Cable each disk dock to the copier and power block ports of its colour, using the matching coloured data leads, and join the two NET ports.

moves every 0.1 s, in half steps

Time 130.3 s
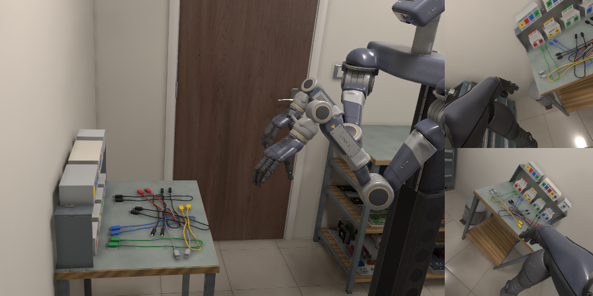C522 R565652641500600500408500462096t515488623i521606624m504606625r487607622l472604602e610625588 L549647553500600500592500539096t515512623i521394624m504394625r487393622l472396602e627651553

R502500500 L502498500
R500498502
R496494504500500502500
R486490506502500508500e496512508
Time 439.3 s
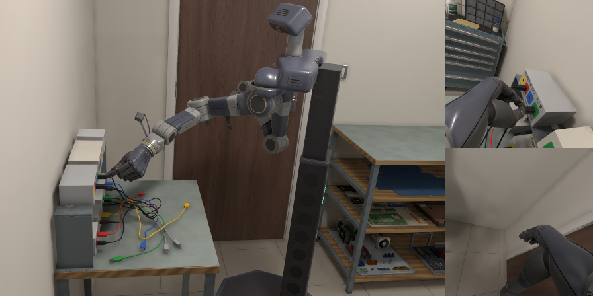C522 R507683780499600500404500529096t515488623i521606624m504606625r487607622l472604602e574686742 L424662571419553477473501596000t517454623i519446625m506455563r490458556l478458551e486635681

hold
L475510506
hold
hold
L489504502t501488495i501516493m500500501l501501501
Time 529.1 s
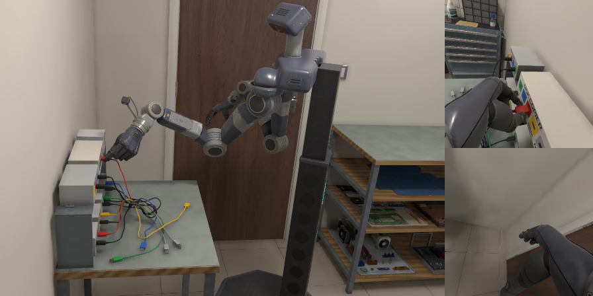C522 R507683780500600500404500529096t515488623i521606624m504606625r487607622l472604602e574686742 L412662606429568482475500597001t513463624i515438626m507455563r490457556l478459551e504666671

L496502500t505472487i506533485
L503500499499502502500t502490497i502512497
L511502500497500509500t500501500i500499500
L521506501496498518500t499502500i499498500
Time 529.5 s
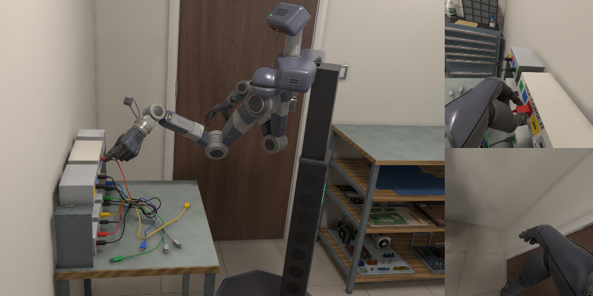C522 R506683780500600500404500529096t515488623i521606624m504606625r487607622l472604602e574686742 L413662606426564481475501597004t514465624i515437627m507455563r490457556l478459551e506668671

L531508503494498521500t499503499i499497499
L535506502494498521500t499503499i499496499e557534491
L523502502497498514500t501506500m500502503r500502504l500501502
Lt501504501i500499500m500501503r500501503l500502505
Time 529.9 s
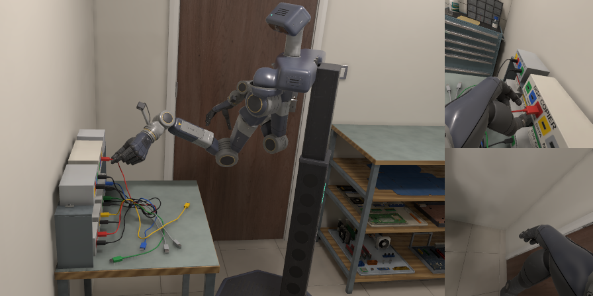C522 R507683780500600500404500529096t515488623i521606624m504606625r487607622l472604602e575686742 L418663606419554478474500597010t513470624i515433626m507456564r490458558l478459552e517675669

L500500500t502503501i500501500m500501507r500502507l500501504
Li500502500
Lt501496500i501506499m499500508r500501506l501501504
L499498497502498501500t501495500i501507500l501501504
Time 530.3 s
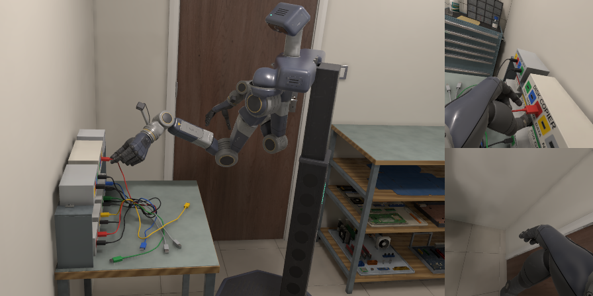C522 R506683780500600500404500529096t515488623i521606624m504606625r487607622l472604602e575686742 L418663606419554478474500596008t515470624i515436625m506457572r490460565l478461557e517674669

L494498498502496501500
L494498500500496500500t500496500i500505500
Lt500496500i501506500
Lt500501500i501506500
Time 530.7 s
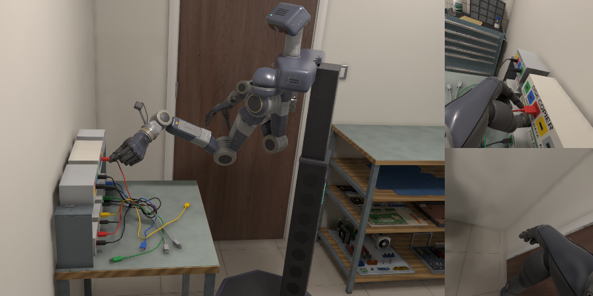C522 R506683780500600500404500529096t515488623i521606624m504606625r487607622l472604602e575686742 L417663606419554476471500596002t515466625i516441626m506456574r490460566l479461559e515673670

Lt501497499i501505498m500500499
L501500498500504500500t501494498i501507497m500500497r500500498l500499498
L499500497500506500500r500500497
Lt501493498i501507498m500500497l501500497
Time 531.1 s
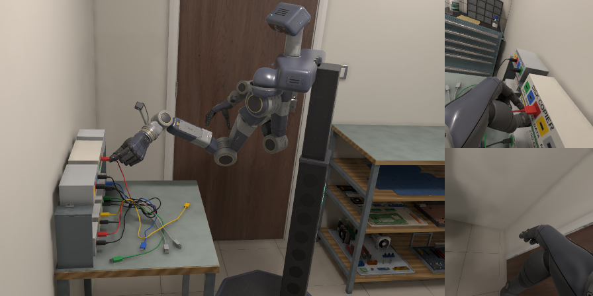C522 R507683780500600500404500529096t515488623i521606624m504606625r487607622l472604602e575686742 L417663606419554478474500596000t515463623i516445625m506456572r490460564l478460558e515674670

Lt501493498i501508498m500500497r500500497l501500498
Lt501493498i501508497m500500497l500500498
Lt501492498i501509497m500500497r500499497l500499498
Lt502491497i502510496m500500497l500499498
L497498503t502490497i502511496r500499498
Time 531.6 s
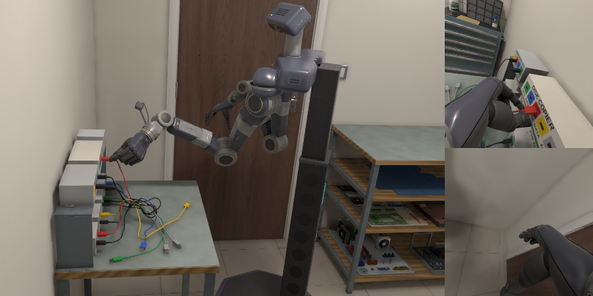C522 R507683780500600500404500529096t515488623i521606624m504606625r487607622l472604602e575686742 L417663606419554478474500596000t515462623i516446625m506456567r490459560l478460554e515674670

Lt502489496i502512495r500499498l500499499
L495498502t502488496i502513495m500500499l500500499
Lt502487496i503515494m500500498r500499498l500500499
L490498505t502486495l500500499
L485498505t502485495i503517493l500499499
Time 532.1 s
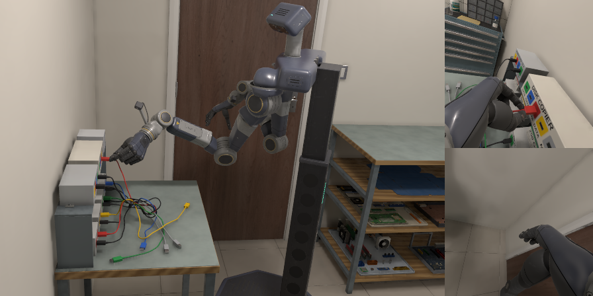C522 R507683780500600500404500529096t515488623i521606624m504606625r487607622l472604602e574686742 L417663606419554477473500596000t514461623i517445625m506456565r490458558l478459553e515673670

L483500506t503484494i503519492m500499498r500499499l500499499
L481504506
L482502504
hold
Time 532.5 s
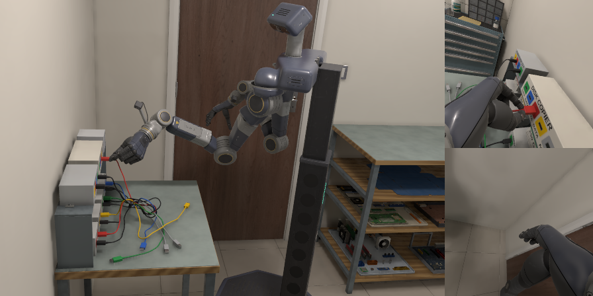C522 R507683780499600500404500529096t515488623i521606624m504606625r487607622l472604602e574686742 L417662606419554477473500596000t514460623i516445625m506455564r490457557l478458552e514673670

hold
L481504506m500500499r499500499l501500499
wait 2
L486502503
L488502504
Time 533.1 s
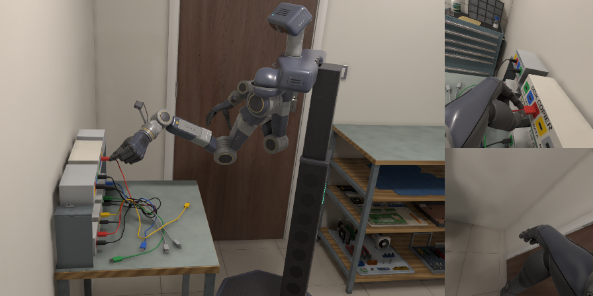C522 R507683780500600500404500529096t515488623i521606624m504606625r487607622l472604602e574686742 L417662606419554477473500596000t514460623i516445625m506455563r490457556l478458551e514673670

hold
L483502505
L481502506
L480504508
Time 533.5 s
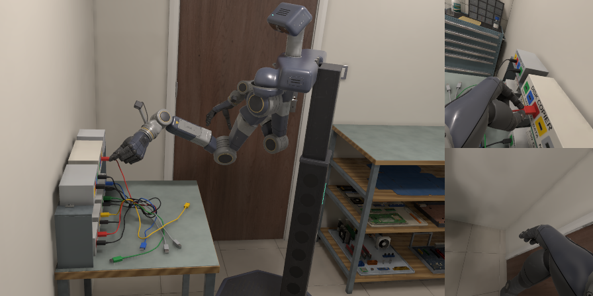C522 R507683780500600500404500529096t515488623i521606624m504606625r487607622l472604602e574686742 L417662606419554477472500596000t513460623i516445625m506455563r489457556l478458551e514673670

L479502505
L479500505
hold
L479504505
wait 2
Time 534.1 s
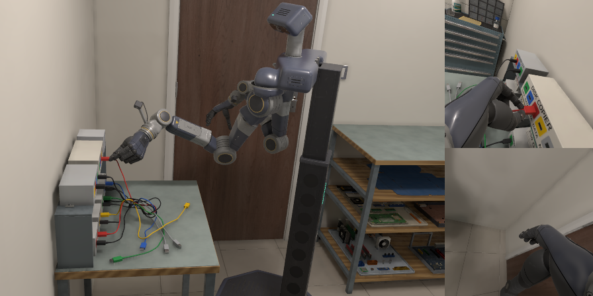C522 R507683780499600500404500529096t515488623i521606624m504606625r487607622l472604602e574686742 L417662606419554477472500596000t513459623i516445625m506455563r489457556l478458551e514673670

L490502503t503487495i503518493m500500501
L501500498t503496498i502508496m500499503r500501504l501501503
L507496498t502506501i500496499m500503507r501503505l501502507
L512492502500504500500t501510501i499492500m500502510r500502505l501502505
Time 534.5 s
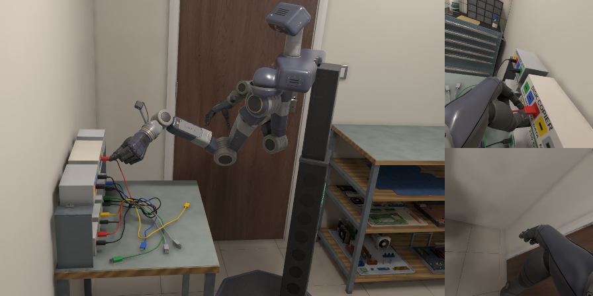C522 R506683780500600500404500529096t515488623i521606624m504606625r487607622l472604602e574686742 L417662606419554478474500596000t514461623i516444625m506455566r490459559l479460554e515674670

L518486504501510496500t501510502i499491501
L525482503503516491500t500507501r500500502l500500502
L527482501503524486500t500502500i499498500r500500502
L526486503502528482500m500500501r500500502l500500502
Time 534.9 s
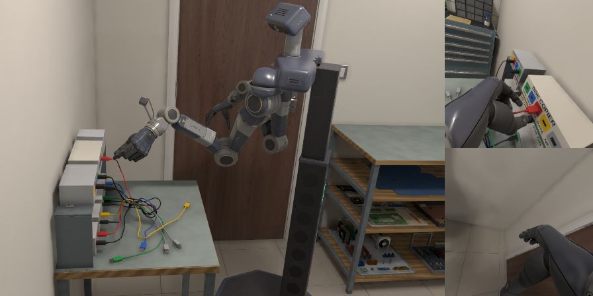C522 R507683780500600500404500529096t515488623i521606624m504606625r487607622l472604602e575686742 L421659608421560489486500599009t515470624i515436626m506457574r490460563l479460558e516674669

L530488507501530481500r500500502
L533488510501532481500r500500502
L538490514499532480500r500500502
L538492518497530480500
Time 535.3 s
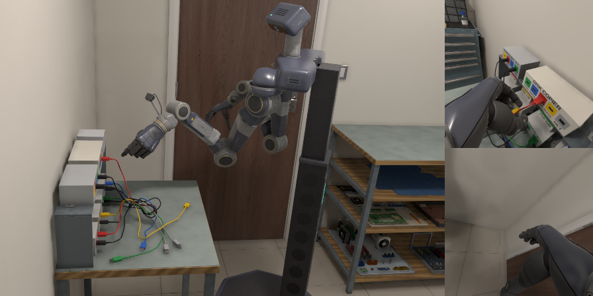C522 R506683780500600500404500529096t515488623i521606624m504606625r487607622l472604602e575686742 L429657611430571507509500600008t515470624i515437625m506457574r490460565l479461559e515674668

L539496521497530480500
L539500521496530482500
L537504522494530481500
L534510523494532481500
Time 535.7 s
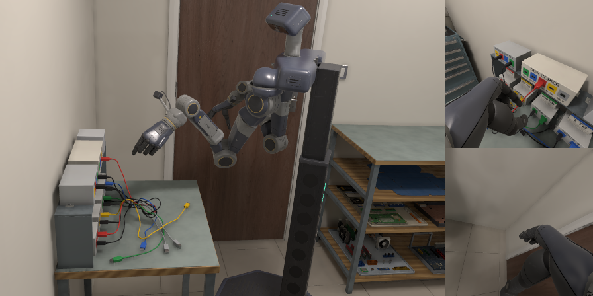C522 R506683780500600500404500529096t515488623i521606624m504606625r487607622l472604602e575686742 L436658615442580517529500596008t515470624i515437625m506457574r490460566l479461559e514675666

L527518525494532483500
L521524525491530484500
L513532524489530483500
L502538522489530483500
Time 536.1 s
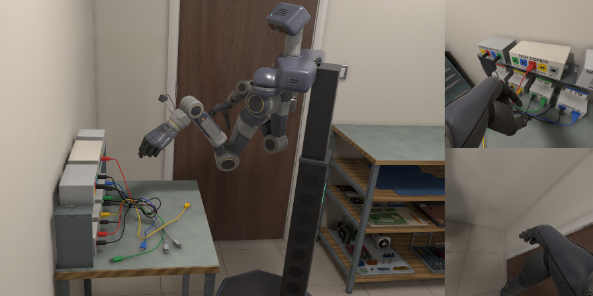C522 R507683780500600500404500529096t515488623i521606624m504606625r487607622l472604602e575686742 L442664622461589524554501584008t515470624i515437625m506457574r490460566l479461559e517677664

L496540518489530483500
L492542516488530485500
L491542514488530487500
L490542511488530487500
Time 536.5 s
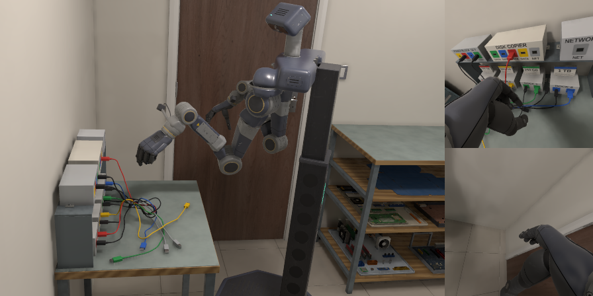C522 R506683780500600500404500529096t515488623i521606624m504606625r487607622l472604602e575686742 L441674626478595523572500569008t515470624i515437625m506457574r490460566l479461559e520679661

L488542508485530488500
L487544506484530490500
L488542504484530490500
L489540502482530491500
